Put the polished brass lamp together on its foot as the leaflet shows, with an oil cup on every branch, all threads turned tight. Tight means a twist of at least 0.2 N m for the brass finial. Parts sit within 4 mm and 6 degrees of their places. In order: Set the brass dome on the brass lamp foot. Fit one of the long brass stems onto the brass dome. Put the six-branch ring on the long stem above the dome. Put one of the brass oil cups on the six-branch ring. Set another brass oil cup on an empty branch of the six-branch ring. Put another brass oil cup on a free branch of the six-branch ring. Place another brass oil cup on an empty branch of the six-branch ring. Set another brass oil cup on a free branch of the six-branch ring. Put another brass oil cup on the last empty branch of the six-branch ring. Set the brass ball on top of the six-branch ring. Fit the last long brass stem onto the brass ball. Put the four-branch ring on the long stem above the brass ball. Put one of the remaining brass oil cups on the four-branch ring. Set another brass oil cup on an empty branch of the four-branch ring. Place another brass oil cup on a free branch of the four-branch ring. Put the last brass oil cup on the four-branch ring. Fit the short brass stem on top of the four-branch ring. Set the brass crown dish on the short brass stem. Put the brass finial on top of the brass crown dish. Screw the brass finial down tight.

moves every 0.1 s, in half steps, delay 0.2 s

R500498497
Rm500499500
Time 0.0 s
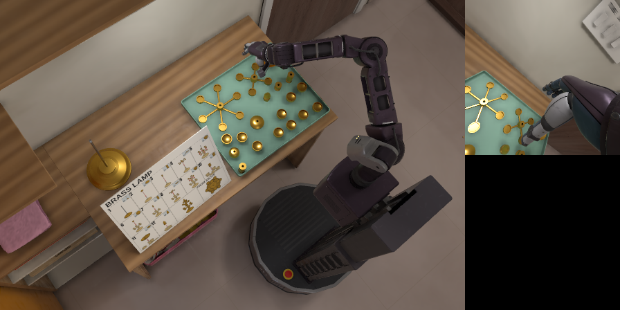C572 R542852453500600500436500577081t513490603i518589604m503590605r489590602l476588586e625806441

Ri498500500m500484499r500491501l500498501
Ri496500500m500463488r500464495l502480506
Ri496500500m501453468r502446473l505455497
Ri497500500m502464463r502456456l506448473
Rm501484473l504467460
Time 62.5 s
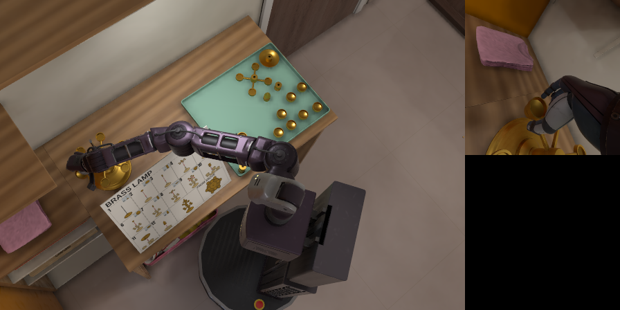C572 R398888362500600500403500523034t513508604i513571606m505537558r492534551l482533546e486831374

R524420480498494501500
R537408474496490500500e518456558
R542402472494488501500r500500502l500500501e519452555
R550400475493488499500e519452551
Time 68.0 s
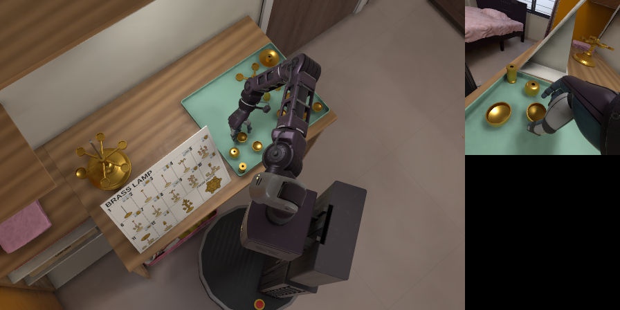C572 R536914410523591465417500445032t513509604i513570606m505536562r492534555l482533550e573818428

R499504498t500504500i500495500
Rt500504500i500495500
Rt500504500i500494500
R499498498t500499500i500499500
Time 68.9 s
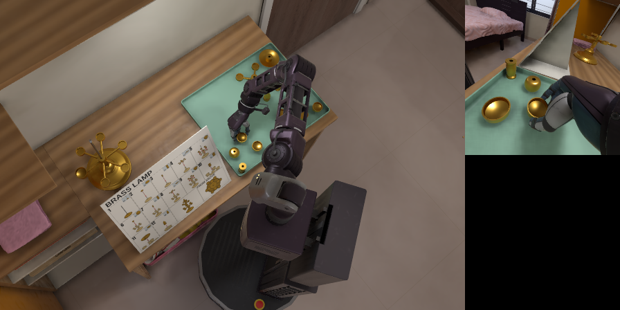C572 R536916410523591465417500445022t512514604i513561605m506536562r492534555l482533549e572819428

R499468498m500500497r500500498
R492444497r500500498l500500498
R479422497500504500500i502483496m500500497r500500498l500500498
R461414496500508500500
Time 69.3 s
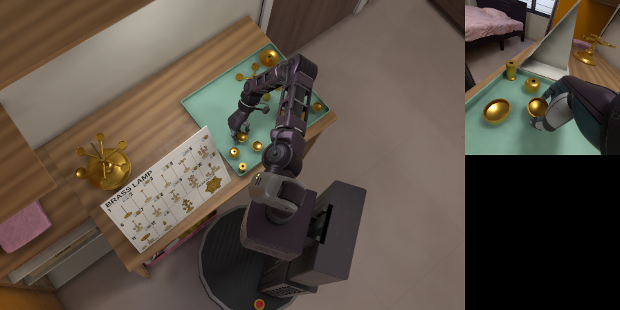C572 R536913410523591465417500445021t512515604i513561605m506536558r492534551l483534547e574818428

R446418496500510500500m500500498r500500498l500500498
R434424495498512501500
R428424496498514501500t502516497m500501498r500501498l500501498
R428426496500514500500
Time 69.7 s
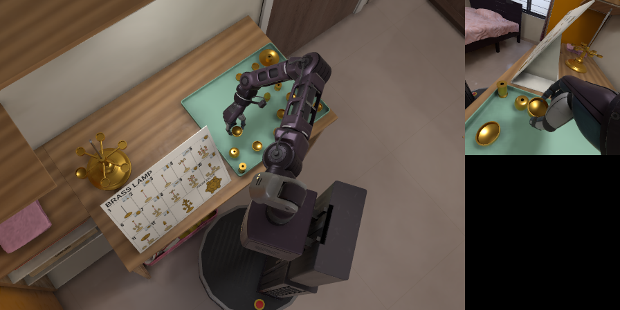C572 R529897409521591465414500449021t513516604i513562605m506536555r492534549l482534545e582811426

R425428495500514500500
R420432493498514501500
R418438494497514499500r499501499
R416448495500514500500
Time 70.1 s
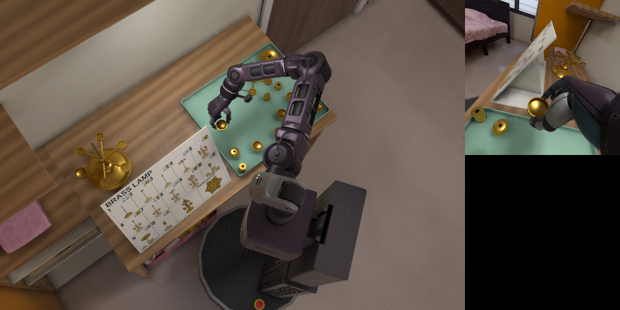C572 R514882409518591463410500457021t513515604i513561605m506537553r492535547l482535543e582810426

R412458494500514500500
R422472494500512500500
R441484496500510500500
R463494497
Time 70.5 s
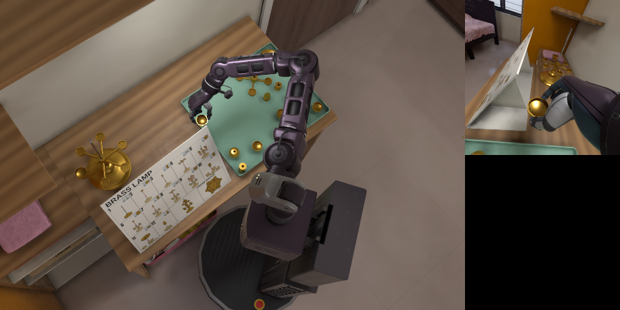C572 R496871407514591460406500466022t513515604i513561605m506537553r491536547l482535543e574812428

hold
R498498496
R501498497
hold
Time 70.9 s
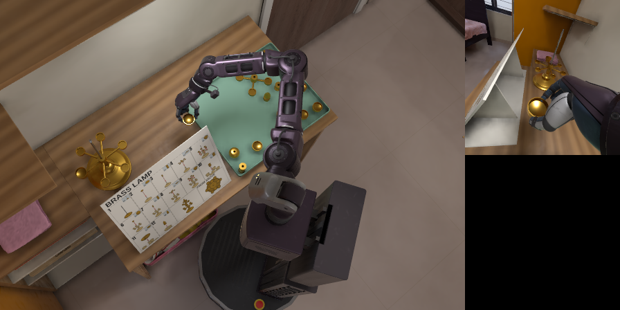C572 R487869407513591460404500471022t513515604i513561605m506537553r491536547l482535543e568814429

hold
hold
R501500497
R503500497
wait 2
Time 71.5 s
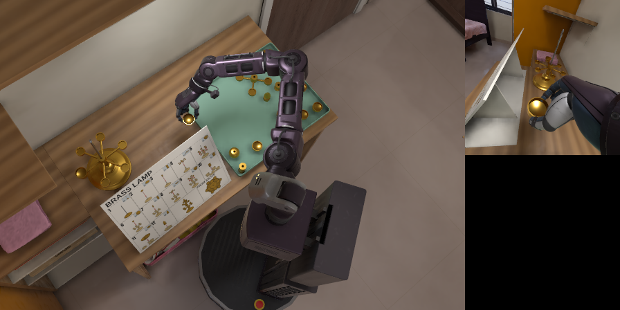C572 R487869407512591460404500471022t513515604i513561605m506537553r491536547l482535543e568814429

hold
B502503501
B508511502
B516522504
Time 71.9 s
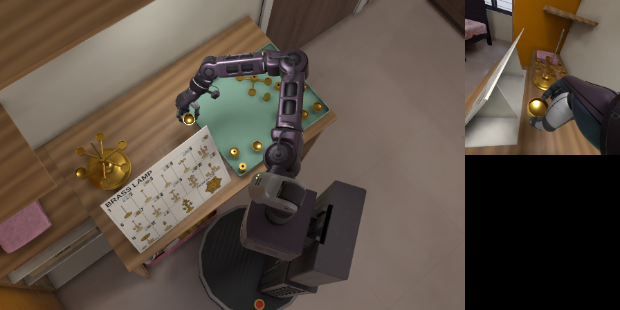C572 R488869407512591460404500471022t513515604i513561605m506537553r491536547l482535543e568814429

B523532506
B529540508
B533546509
B535549509
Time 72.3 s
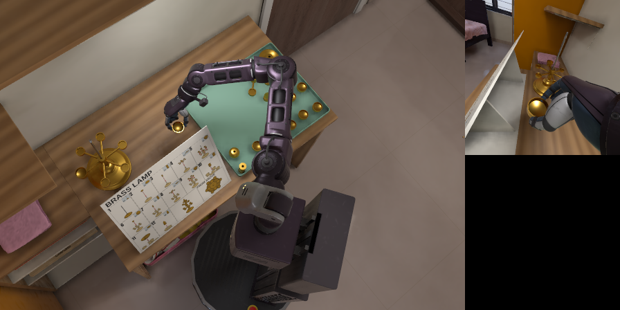C572 R473869395513591460405500469022t513515604i513561605m506537553r491536547l482535543e553814419

B533547509
B530543509
B526536507
B520527505
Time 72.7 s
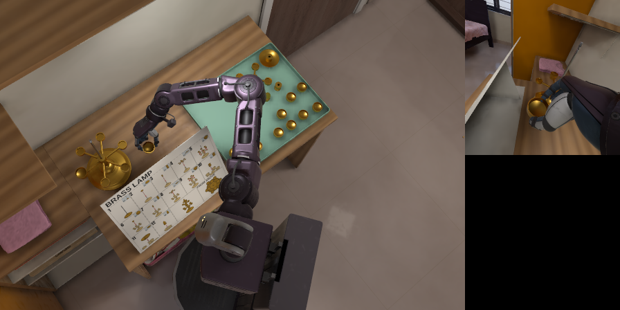C572 R451869376514591460406500466022t513515604i513561605m506537553r491536547l482535543e530814403

B512516503
hold
hold
hold
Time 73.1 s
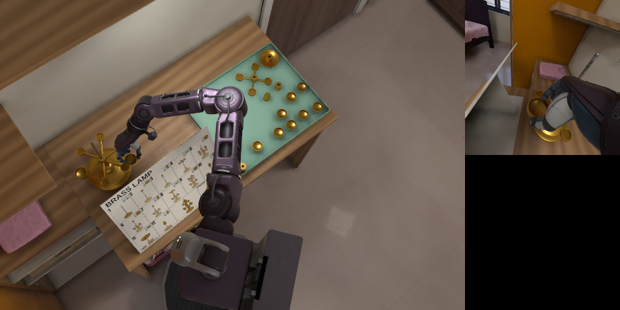C572 R442869369515591461406500465022t513515604i513561605m506537553r491536547l482535543e522814396

hold
hold
hold
hold
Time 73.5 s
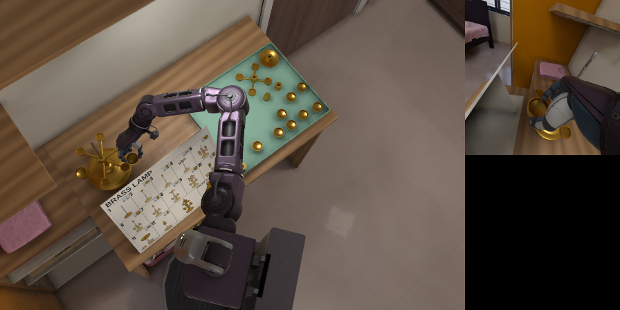C572 R443869370515591460406500465022t513515604i513561605m506537553r491536547l482535543e522814396

hold
R492504518500504500500
R483508539500508500500
R470514561500514500500
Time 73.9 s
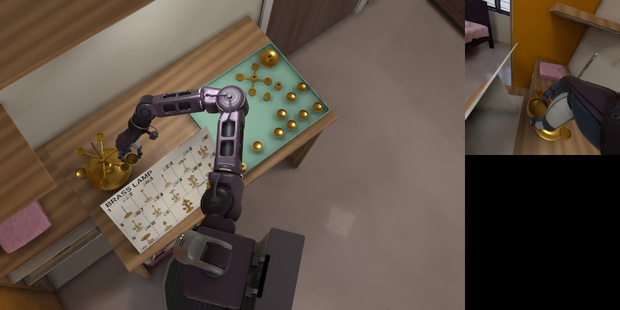C572 R443869370515591460406500465022t513515604i513561605m506537553r491536547l482535543e522814396

R460516578500516500500
R452518586500516500500
R445516584503516501500
R434510573503512501500
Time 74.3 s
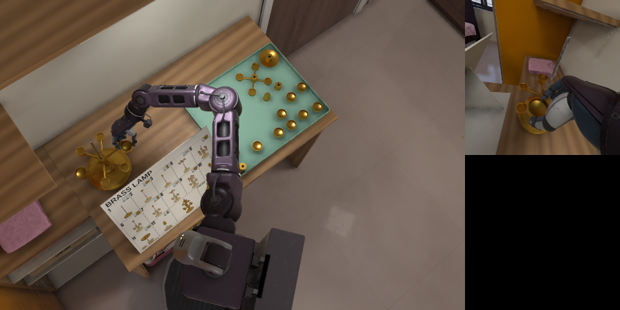C572 R434873386510590458403500476022t513515604i513561605m506537553r491536547l482535543e514818396

R423504556
R410500533
R403498510
R404500480
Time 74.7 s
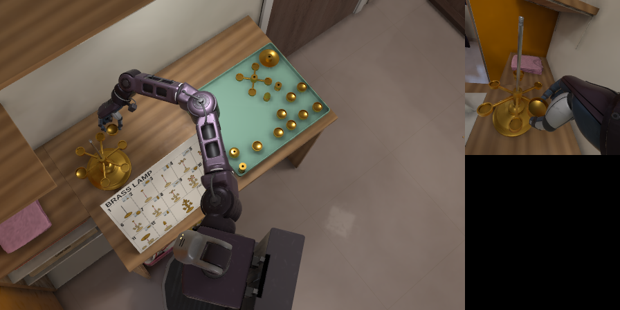C572 R418875399508590458402500481022t513515604i513561605m506537553r491536547l482535543e494823393

R411502455e413502459
R424502438
R439506434
R462520446
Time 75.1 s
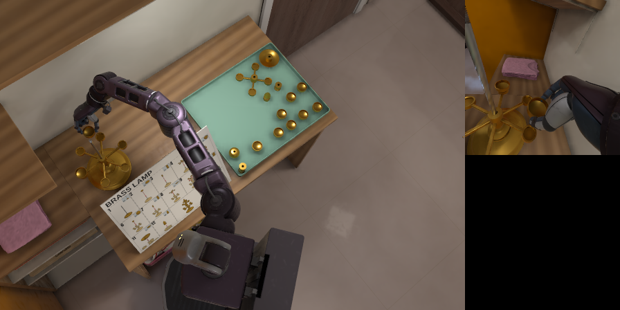C572 R400875391508590458402500481022t513515604i513561605m506537553r491536547l482535543e476825384

R477532464500502500500
R489540478
R496538491
R501522497
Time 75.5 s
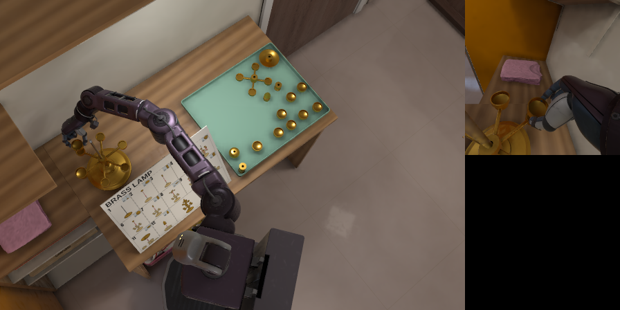C572 R394882383508590458402500481022t513515604i513561605m506537553r491536547l482535543e471828381

R501506497
hold
hold
hold
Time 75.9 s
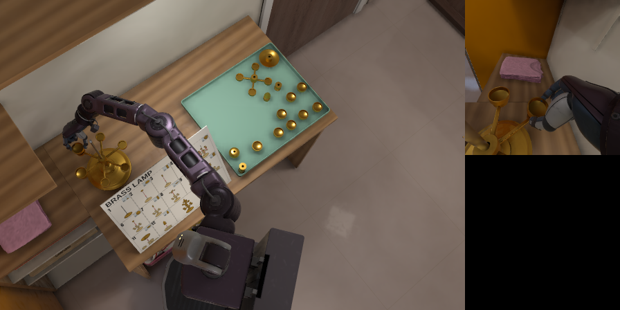C572 R394885383508590458402500482022t513515604i513561605m506537553r491536547l482535543e470830379

hold
hold
R504494499
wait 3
R500504496
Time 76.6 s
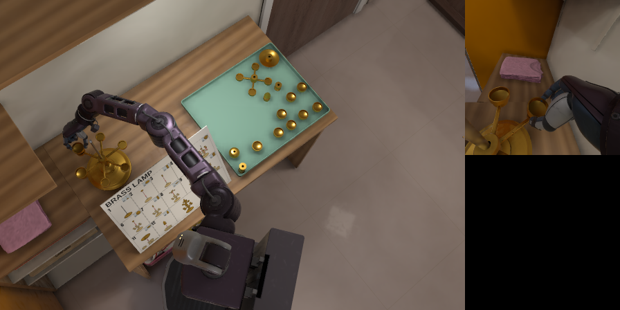C572 R394885383508591458402500482022t513515604i513561605m506537553r491536547l482535543e471830380

R500512496
R501516497
R502516499t501513498i502488498
R501510497t500504499i500496499
R503506497t500499500i500501500
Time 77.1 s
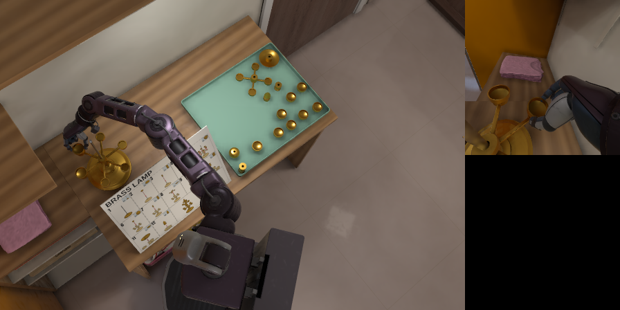C572 R394888383508590458402500482022t513515604i513561605m506537553r491536547l482535543e469832378

Rt500497500i500503500
R501500497t500495500i500505500
Rt500493500i500508500m500499504r500500503l500500502
Rt500495500i500506500m500499506r500499503l500499503
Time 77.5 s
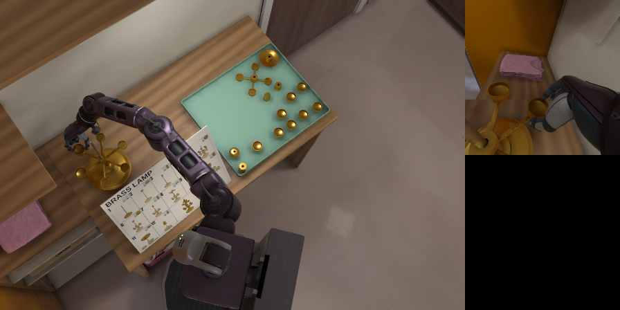C572 R394889383508590458402500482025t513513604i513564605m506537553r491536547l482535543e469832378

Rt500498500i500503500m500499506r500498506l500498505
R504486499m500500505r500500504l500499503
R506468498m500500504r500500503l500500503
R520460501504494500500t500499500i500501500r500500502
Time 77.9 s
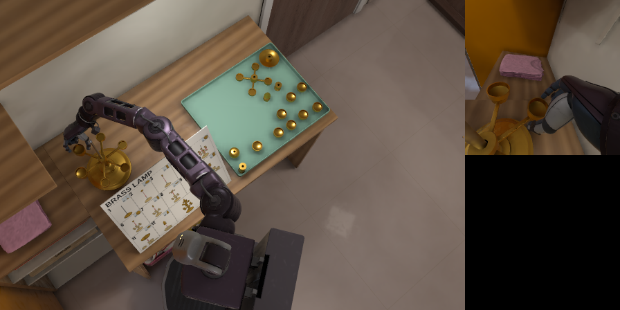C572 R394889383508590458402500482033t513508604i513570605m506536559r491534551l482533547e469832378

R543464505510486503500r500500502
R566474509512480504500l501500501e568472546
R584482510515474505500i500501500r500500501e576474545
R595486512515470505500e586474539
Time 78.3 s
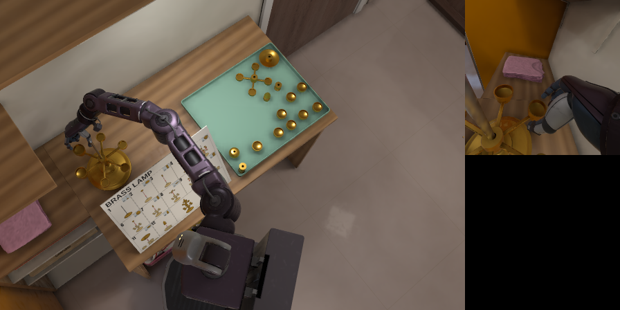C572 R398883384509592462403500477034t513507604i513571605m506536562r491534554l481534549e476828384

R599486512517468506500r500499501
R599486512516468509500l500499501
R598488513516468509500
R586490511514472507500
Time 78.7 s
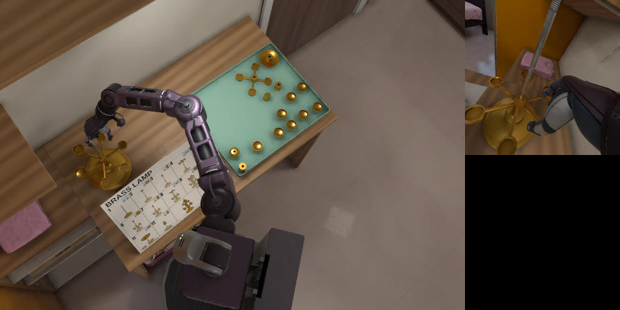C572 R416880388511596475409500458034t513507604i513572605m506536562r492534555l482533549e493823393

R566492509510478505500
R538494504505486502500
R515498500
hold
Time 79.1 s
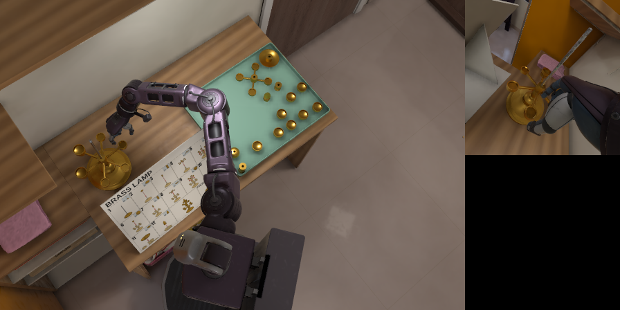C572 R434878391509599487419500442035t513507604i513572605m506536562r492533556l482532550e509819396

hold
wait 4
R499500498
hold
hold
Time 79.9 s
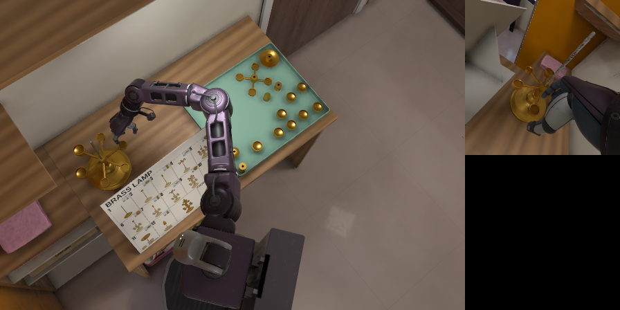C572 R435878391509599488420500439035t513507604i513572605m506536562r492533556l482532550e510819396

hold
B500500497
B500501489
B500502478
B500503467
B500504456
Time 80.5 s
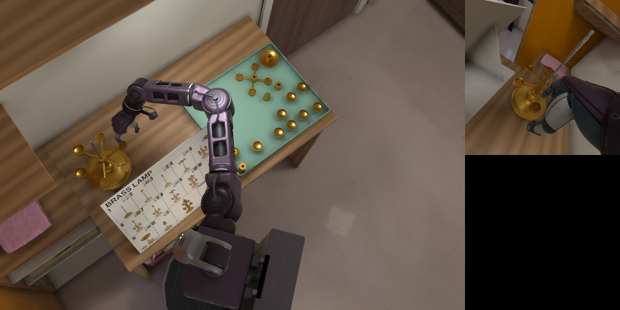C572 R438878393509599488419500441035t513507604i513572605m506536562r492533556l482532550e512819396

B500504446
B500505438
B500506432
B500506427
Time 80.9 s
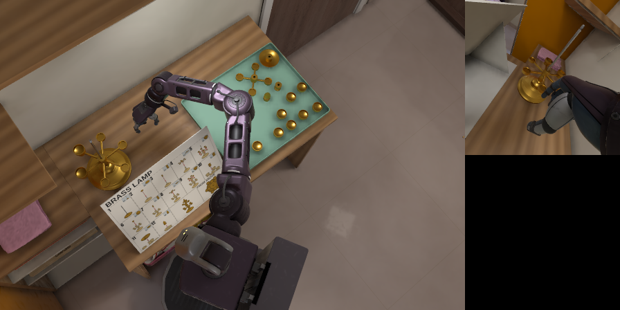C572 R455878402507599486411500453035t513507604i513572605m506536562r492533556l482532550e527819395

B501506424
B501506423
B500506423
B500506427
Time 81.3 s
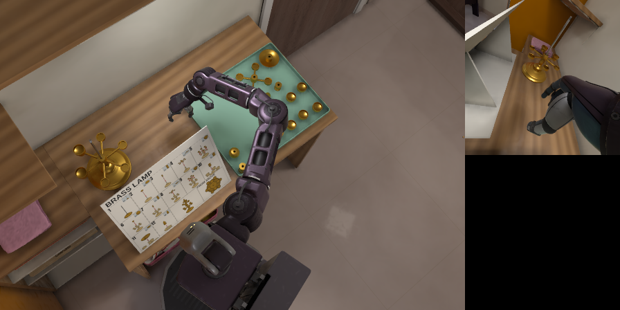C572 R485878412504599485403500475035t513507604i513572605m506536562r492533556l482532550e552819389

B500506430
B500505437
B500505445
B500504454
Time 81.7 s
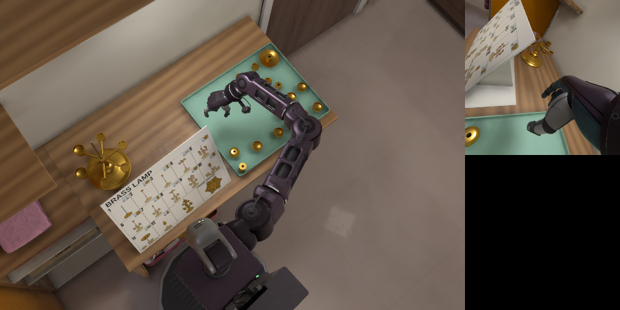C572 R515878415501599485400500497035t513507604i513572605m506536562r492533556l482532550e576819377

B500503464
B500502475
B500501487
hold
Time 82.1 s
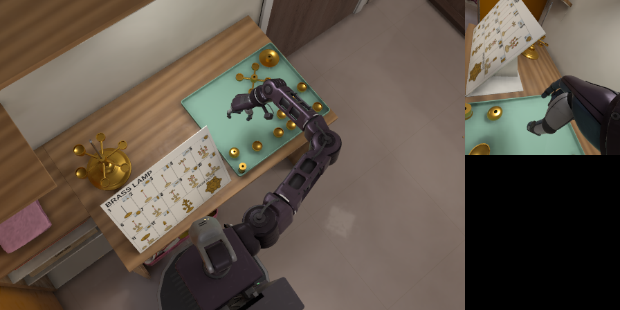C572 R533878413499599485400500510035t513507604i513572605m506536562r492533556l482532550e590819367

hold
hold
hold
hold
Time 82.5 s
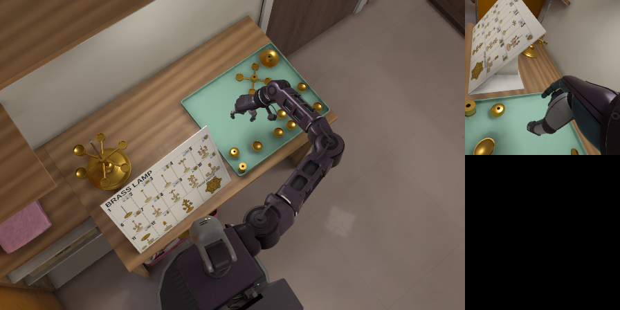C572 R534878413499599485401500511035t513507604i513572605m506536562r492533556l482532550e592819365

R509514491503498499500
R522532482507494499500
R536552470509490500500
R546566464512488499500
R549574461513488500500
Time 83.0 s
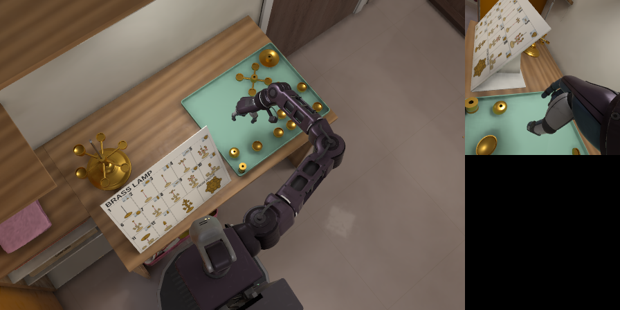C572 R537882411499599488400500508035t513507604i513572605m506536562r492533556l482532550e594819363

R549576461513486500500
R542576467512488499500
R532574473509492500500
R517562483506496501500
